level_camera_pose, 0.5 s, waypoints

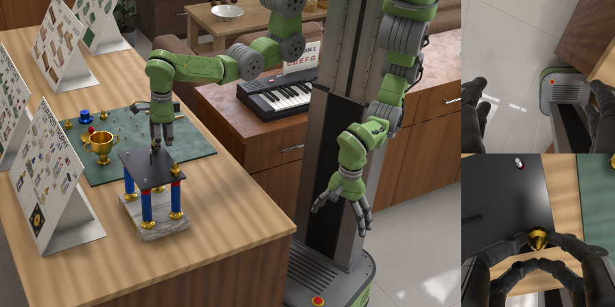R -167 982 1434, -3 100 -1, -28 0 96, 21, tips 19 -19 146, 18 18 146, -18 6 142, -18 -6 142. L 346 1048 1196, 0 100 0, -78 0 63, 126, tips 18 74 147, 18 -74 147, -18 -74 147, -18 74 147. Base. Camera 1956, 2 58 82, 100 -4 0
R458746608497600499472500596021t500500500i500500500m500500500r500500500 L586762549500600500422500563126t500500500i500500500m500500500r500500500 B500500500

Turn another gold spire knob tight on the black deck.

R457746604498600502577500563006t500514495i500480492m500492497r500508497 L587762549500600500422500563126
